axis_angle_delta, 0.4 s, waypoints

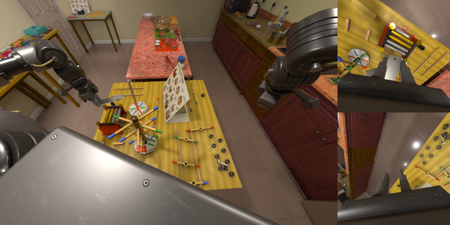R 547 -222 421, 41 -29 -86, -81 32 -49, 26. L 365 565 273, 9 -4 -100, 75 65 4, 36. Base. Head 22 54. Camera 118 28 763, 55 22 -81, 37 -93 0

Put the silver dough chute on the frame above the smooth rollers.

right position: 0.0 0.0 0.0
left position: -2.1 -0.1 -6.2; rotation: -0.03 0.09 1.00 38.8; gripper: 2.6
head: -0.1 0.0
